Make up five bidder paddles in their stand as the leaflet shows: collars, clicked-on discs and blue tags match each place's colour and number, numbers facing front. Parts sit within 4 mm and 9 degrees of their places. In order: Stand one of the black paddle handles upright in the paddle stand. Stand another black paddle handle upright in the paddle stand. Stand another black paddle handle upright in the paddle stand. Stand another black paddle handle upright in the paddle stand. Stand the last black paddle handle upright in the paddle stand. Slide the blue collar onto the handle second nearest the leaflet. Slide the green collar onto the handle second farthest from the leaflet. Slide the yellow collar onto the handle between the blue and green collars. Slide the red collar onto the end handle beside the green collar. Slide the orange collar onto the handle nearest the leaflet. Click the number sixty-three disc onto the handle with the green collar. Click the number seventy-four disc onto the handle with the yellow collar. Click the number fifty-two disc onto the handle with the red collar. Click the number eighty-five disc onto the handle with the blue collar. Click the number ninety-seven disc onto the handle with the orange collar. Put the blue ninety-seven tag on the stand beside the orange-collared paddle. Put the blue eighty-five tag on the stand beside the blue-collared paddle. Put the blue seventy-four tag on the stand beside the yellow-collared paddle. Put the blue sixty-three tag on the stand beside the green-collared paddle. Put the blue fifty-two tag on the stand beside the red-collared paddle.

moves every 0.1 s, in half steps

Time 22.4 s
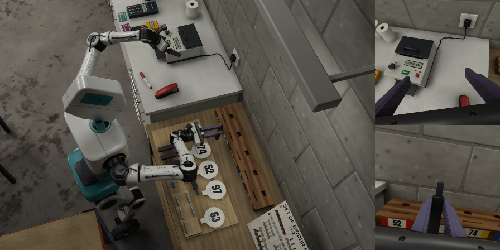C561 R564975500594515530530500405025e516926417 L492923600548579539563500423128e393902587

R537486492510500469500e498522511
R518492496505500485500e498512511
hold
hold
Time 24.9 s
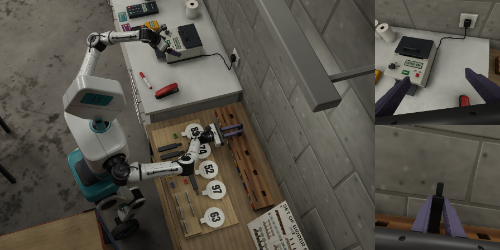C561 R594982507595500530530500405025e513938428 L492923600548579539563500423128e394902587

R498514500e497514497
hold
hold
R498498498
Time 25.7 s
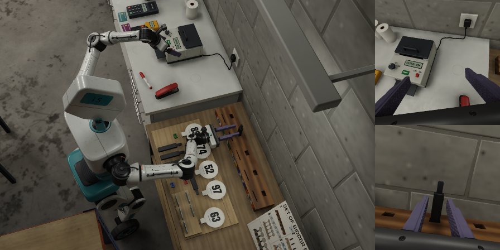C561 R586984505595504531531500405036e514937423 L492923600548579539563500423128e393902587

R424512482486500540500
R418522483483502551500e509444467
R404526484482502557500e507444474
R392526485482500559500e504452481
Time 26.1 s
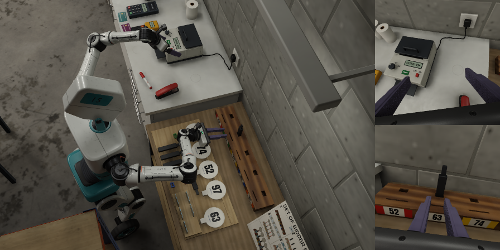C561 R568988501587540528530500405030e516927415 L492923600548579539563500423128e394902586

R381526481480500560500e501458485 Le498498500
R374524479480500560500e499464494
R371526479480500560500
R372522479480500560500
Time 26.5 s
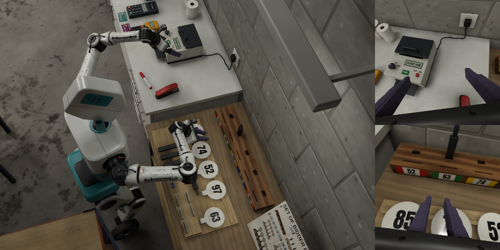C561 R541993497561576520531500405030e516920413 L492923600548579539563500423128e394902586

R376520478478500560500
R383518479478500560500
R396514482480500558500
R411512485483500555500
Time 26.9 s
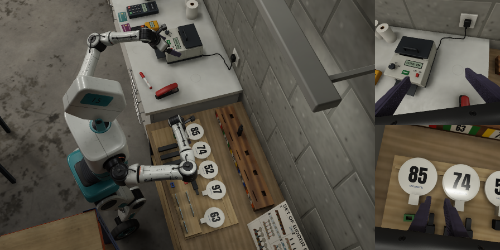C561 R519996493528596509531499405030e516919415 L492923600548579539563500423128e394902586

R434508490487500544500
R458502495492500528500e500502508
R481500496495500515500
R494500499
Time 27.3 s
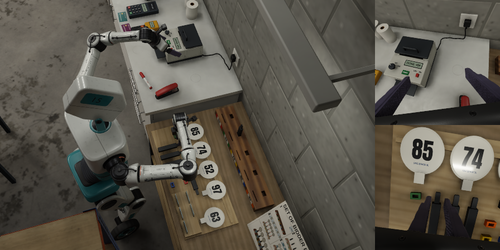C561 R506997491501600500531500405030e516920416 L492923600548579539563500423128e394902586

hold
hold
R500514500
R502530500
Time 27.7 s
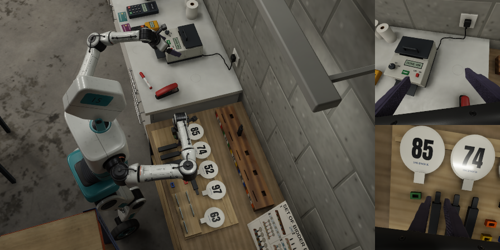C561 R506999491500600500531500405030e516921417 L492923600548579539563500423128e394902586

R502538500
R500536502
R500532500
R502526500500502500470
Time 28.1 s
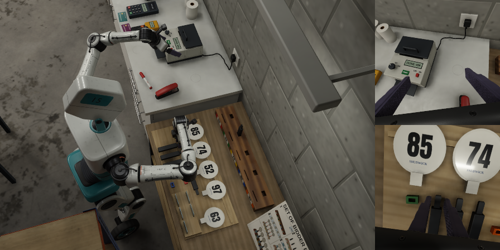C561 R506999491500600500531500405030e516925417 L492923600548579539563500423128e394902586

R500516500
hold
hold
hold
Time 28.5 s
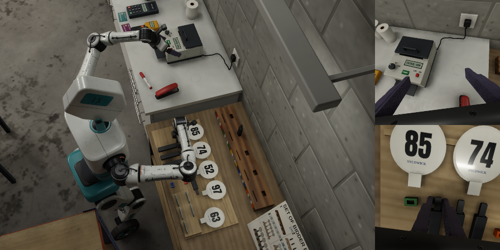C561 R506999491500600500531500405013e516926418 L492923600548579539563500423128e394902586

hold
R502496500500500498500
R504476501501500496500
R508454507504500491500
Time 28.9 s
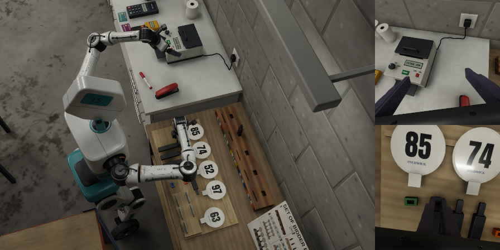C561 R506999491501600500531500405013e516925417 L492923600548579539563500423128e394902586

R527440519509500474500
R546432533514500454500
R561430544518500443500e494446520
R571430552519500438500e492454530
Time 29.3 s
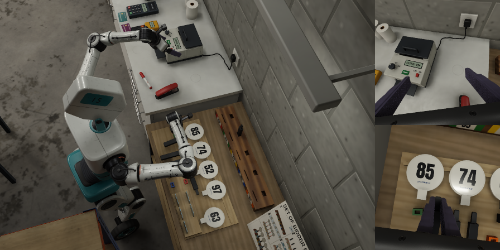C561 R516992497531594510531500405013e515916419 L492923600548579539563500423128e394902586

R576430559519500438500e490466539
R581434562519500438500
R581436562521500438500
R579440562521500438500
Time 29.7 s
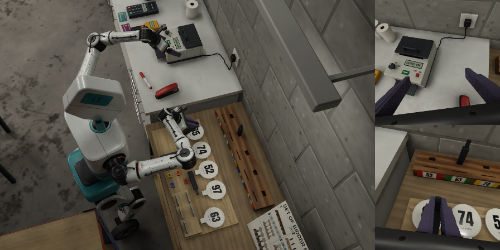C561 R533978510570568522530500405013e513911428 L492923600548579539563500423128e394902586

R576446559521500438500
R571454554519500436500
R562464548519500438500
R549472538518500443500
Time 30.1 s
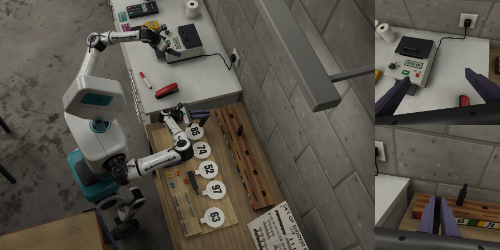C561 R548967522592526529530500405013e510915440 L492923600548579539563500423128e394902586

R532482526515500456500
R520490516510500469500
R510496506505500485500
hold
